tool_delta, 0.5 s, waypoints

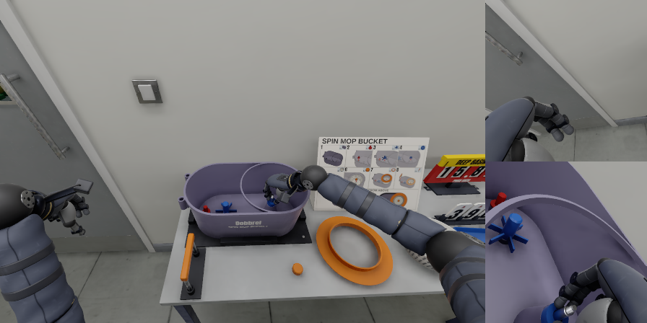R 113 583 475, -4 100 5, -67 -6 74, 13, tips 15 33 124, 24 60 125, 6 60 125, -10 40 66, -21 39 60. L -420 451 294, 1 100 0, 49 0 -87, 47, tips 15 -16 124, 24 -78 125, 6 -78 125, -10 -40 66, -21 -38 59. Base. Camera 675, 0 64 76, 100 0 0

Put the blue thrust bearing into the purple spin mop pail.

R499501484502501503555t500477500i501532499m500531499r500500499l500500500 L502497501500500500501t500500500i500499500m500500500r500500500l501500500 B500500500
